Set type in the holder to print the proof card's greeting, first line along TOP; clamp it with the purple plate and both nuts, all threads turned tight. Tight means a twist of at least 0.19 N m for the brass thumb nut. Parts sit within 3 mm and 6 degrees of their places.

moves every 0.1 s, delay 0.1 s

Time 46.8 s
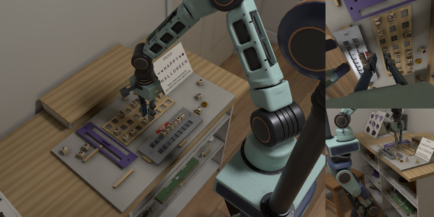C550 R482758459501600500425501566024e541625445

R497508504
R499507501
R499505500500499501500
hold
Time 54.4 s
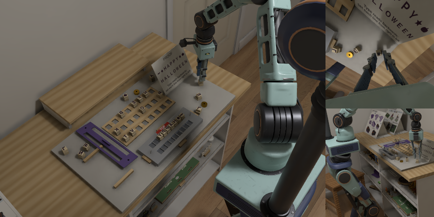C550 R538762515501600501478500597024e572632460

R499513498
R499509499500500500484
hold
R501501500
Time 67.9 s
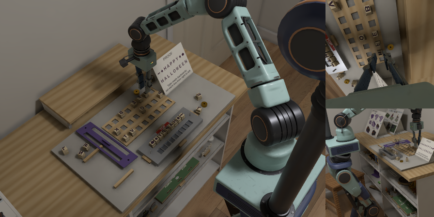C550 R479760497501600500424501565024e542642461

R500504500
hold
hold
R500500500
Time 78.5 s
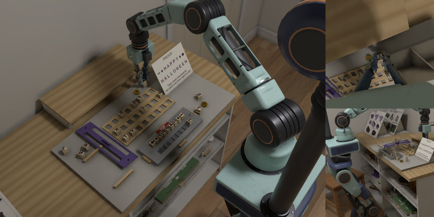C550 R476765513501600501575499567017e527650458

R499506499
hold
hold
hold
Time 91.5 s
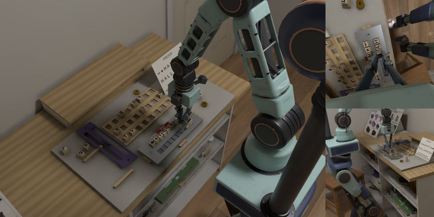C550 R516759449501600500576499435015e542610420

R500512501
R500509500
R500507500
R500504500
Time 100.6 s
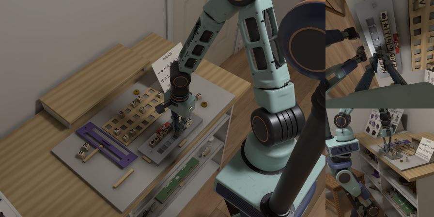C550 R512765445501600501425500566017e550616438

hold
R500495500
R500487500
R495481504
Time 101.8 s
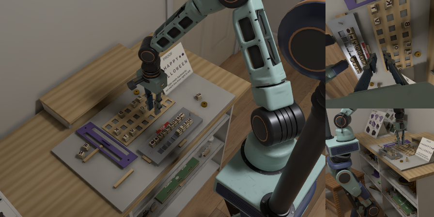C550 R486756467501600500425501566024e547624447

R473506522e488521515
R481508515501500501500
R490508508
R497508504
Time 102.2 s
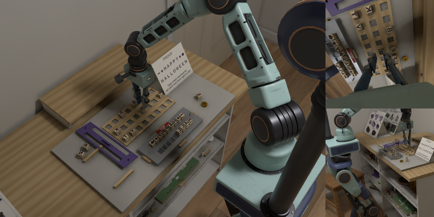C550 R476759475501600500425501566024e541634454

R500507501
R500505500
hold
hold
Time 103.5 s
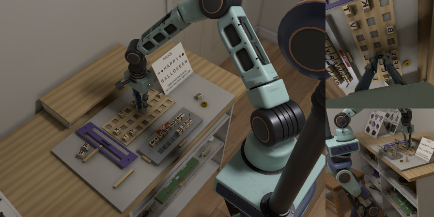C550 R476767476501600500423500564015e538639456

hold
R500498500
R500489500
R501478499
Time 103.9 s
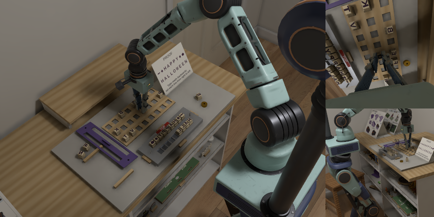C550 R476767476501600500423500564015e538638456

R505469495
R511468488
R523477477
R533489466500501499500
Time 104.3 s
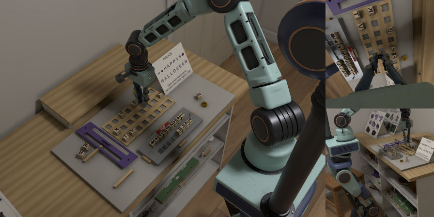C550 R478755473500600501423500564015e543630452

R537497462
R537500461
R537500462
R535501464499501500500e516482479
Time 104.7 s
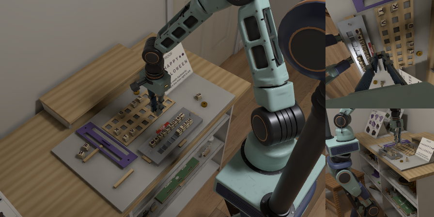C550 R493752457500600501424499565015e550618441

R530503469e512487483
R524505476e506492488
R514506484e501496494
R507507492e498500500
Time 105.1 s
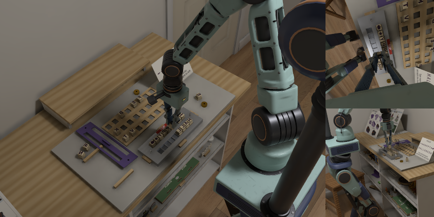C550 R507753444500600501425499566015e555611433

R503507497
R501506499
R500504500
hold
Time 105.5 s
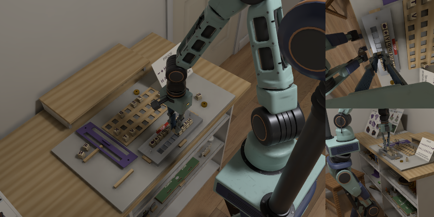C550 R508756441500600500425500566015e554612433

hold
hold
R499509500
R499517499
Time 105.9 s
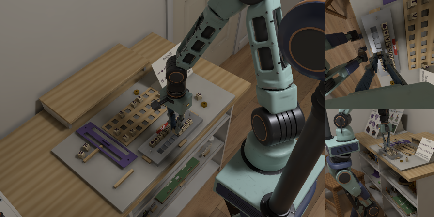C550 R508757441500600501425500566015e554612433

R499517499
R500512500
R501509500
R500507500
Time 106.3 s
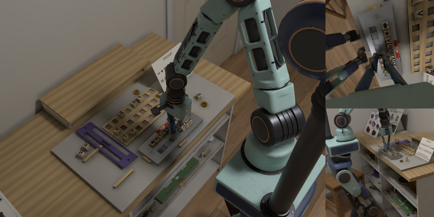C550 R508764441500600500425500566015e548615437

R500504500
hold
hold
R500500500500500500510
R500500500500500500509
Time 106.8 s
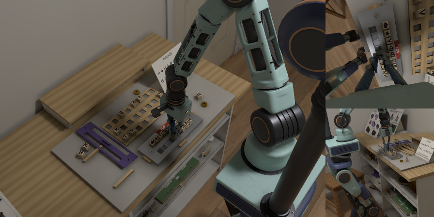C550 R508765441500600500424500566015e547616437

hold
hold
R500496500
R500487500
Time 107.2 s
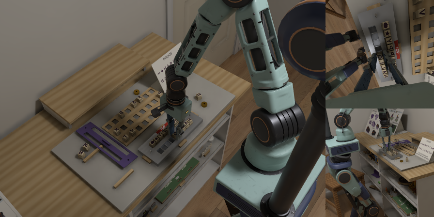C550 R508765441500600500424500566024e547616437

R492481499500499500500
R477481497500498500500
R460486495500497499500
R448494493500496499500
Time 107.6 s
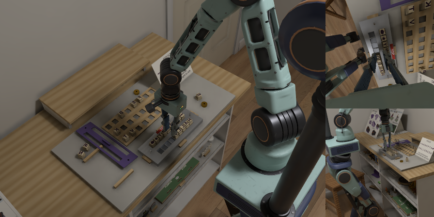C550 R502757441500600501423500564024e550614435

R441499492500496500500
R440500492499496501500
R440500492499496501500
R441500493500495501500
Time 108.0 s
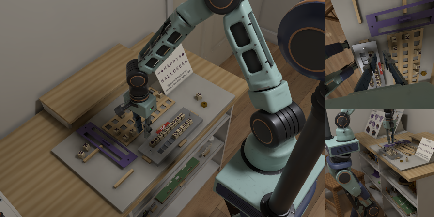C550 R476756437501600500420501559024e537621438

R440500493501495501500
R441500493501496501500
R442500492500496501500
R442500493500495501500
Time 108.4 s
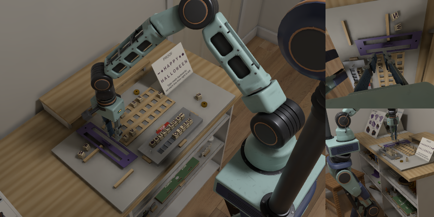C550 R450756434501600500416501554024e521633438

R445502494500496501500e468535495
R454505495500497501500
R468508497500498501500
R482509498
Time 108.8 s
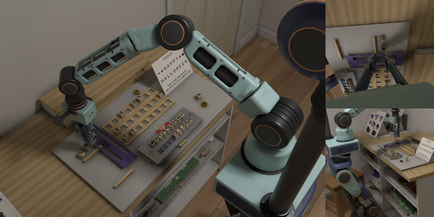C550 R428758432502600500413502549024e507648436

R492509500501499502500
R498507501
R500505500
hold
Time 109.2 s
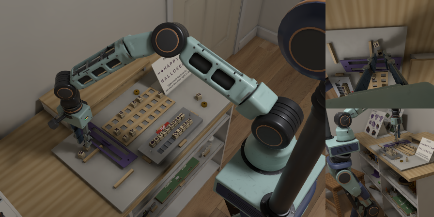C550 R425762431501600501412500548024e503653434

hold
hold
R500507501
R500514501
R500514501
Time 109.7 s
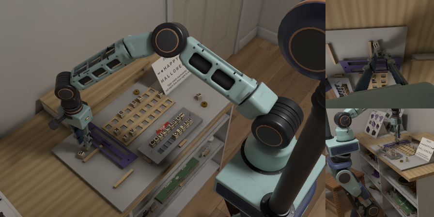C550 R425763431500600501412500548024e503653434

R499508500501500500484
R500504500
R500502500500500500500
hold
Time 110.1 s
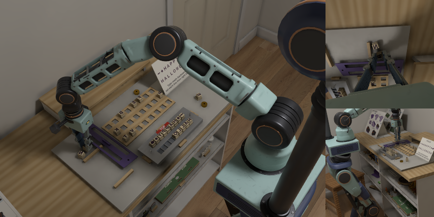C550 R425767432500600501412500548018e502656434

hold
hold
R500498500
R500489500
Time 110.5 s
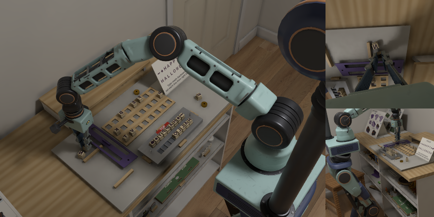C550 R425767432500600501412500548015e502656434

R502477500
R509469500500501500500
R520467501
R537477503500503500500
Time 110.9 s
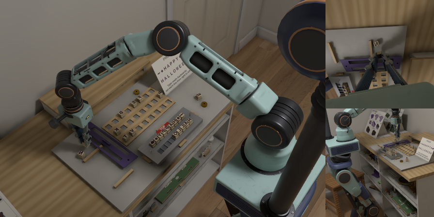C550 R426759432500600501412499548015e505650434

R552489504499504499500
R559497505499505499500
R559499505500505499500e537470506
R559500505500505499500
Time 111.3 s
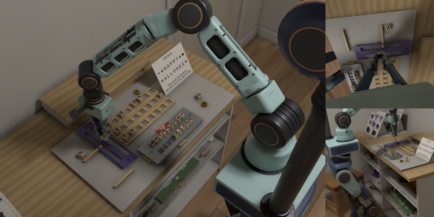C550 R447752433499600501415499553015e520633437

R559500505500504499500
R559500505499504499500
R558501505499505499500
R558501505500505499500
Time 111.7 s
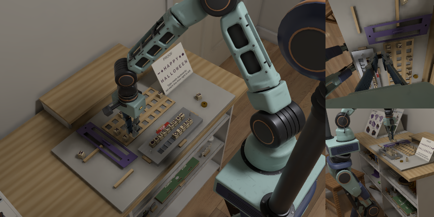C550 R473752435499600501419499559015e536621436

R556501505500505499500
R550502504500504499500
R540504504500503499500
R525506502
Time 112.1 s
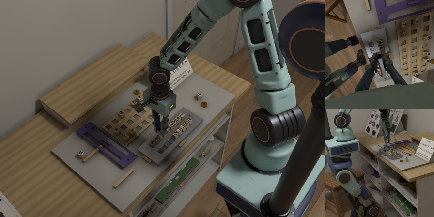C550 R497753437499600501424499564015e550612432

R513507501500501499500
R505507501
R501507500
R500504500
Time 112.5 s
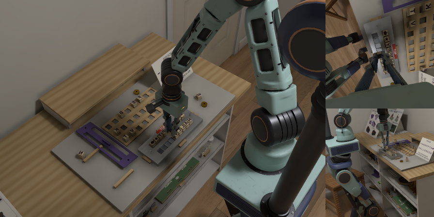C550 R505755438500600501425500566015e552611431

hold
hold
R500509499
R500517499
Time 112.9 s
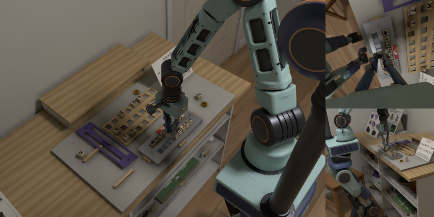C550 R505757438500600501425500566015e551612432

R500517499
R500512499
R500509500500500500500
R501507500
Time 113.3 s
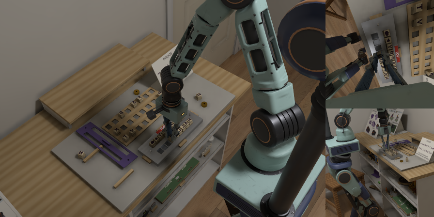C550 R505763437500600501425500566015e545615434

R500504500
hold
R500501500
hold
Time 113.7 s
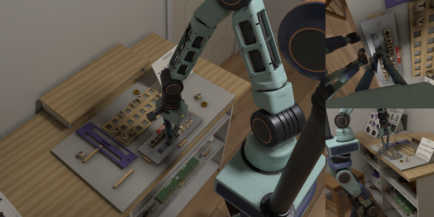C550 R505765437500600501425500566015e544616435

R500501500500500500510
R500501500500500500509
hold
hold
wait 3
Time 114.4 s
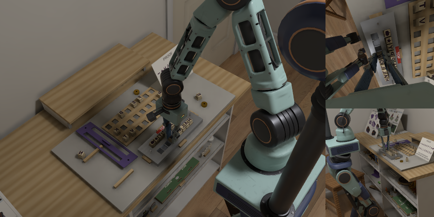C550 R505765437500600501425500566024e544616435

hold
R500498500
R500491500
R498484502
R490481513
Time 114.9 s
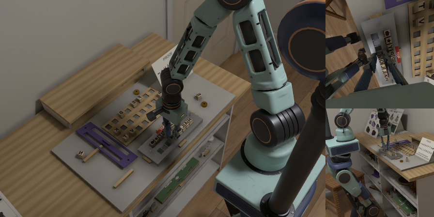C550 R505763437500600501425500566024e545615434

R478482526
R469490537
R463497545
R461500548
